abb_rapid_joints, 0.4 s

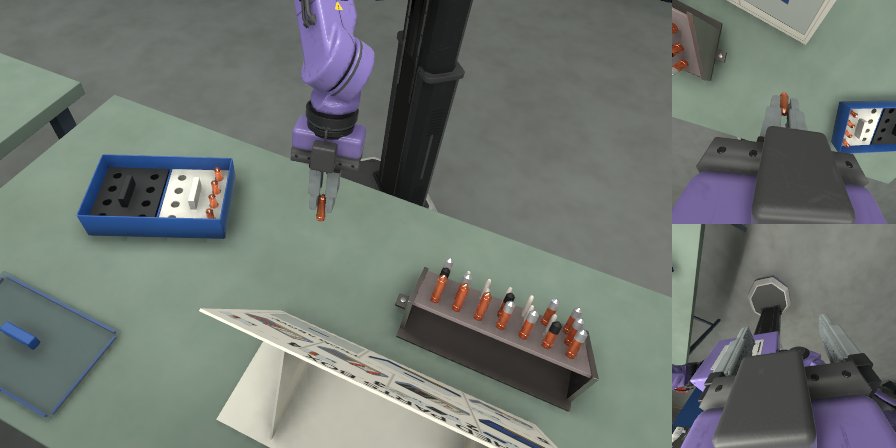R joints 170 41 55 88 34 -159 112, 353 -235 1441, 0 0 -100, 0 -100 0, 94. L joints 129 2 -60 111 81 -49 -23, 353 597 1027, 13 20 -97, 89 -46 3, 13. Torso joints 834. Base. Camera 487 1060 1587, -20 -58 -79, -96 28 4
T_ROB_R: MoveAbsJ [169.8,40.7,55.2,88.3,34.3,-158.6,111.6], vmax, fine, tool0;
T_ROB_R: g_MoveTo 94.0;
T_ROB_L: MoveAbsJ [128.7,1.6,-60.1,111.3,81.0,-48.9,-22.5], vmax, fine, tool0;
T_ROB_L: g_MoveTo 12.9;
Set_torso [833.8];
Set_base [0.0,0.0,0.0];

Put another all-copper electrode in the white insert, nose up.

T_ROB_R: MoveAbsJ [169.9,40.6,55.1,88.2,34.5,-158.6,111.6], vmax, fine, tool0;
T_ROB_L: MoveAbsJ [121.7,-6.0,-53.7,98.2,75.7,-59.0,9.7], vmax, fine, tool0;
T_ROB_L: g_MoveTo 0.2;
